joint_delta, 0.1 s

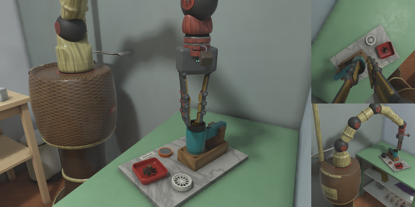R joints 32 35 16 76 0 52 -144, 613 -367 184, 0 0 -100, -93 -37 0, 25. Torso joints 261. Camera 652 -919 432, -23 90 -36, 97 24 -2

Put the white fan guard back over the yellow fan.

R536531492466500511379538
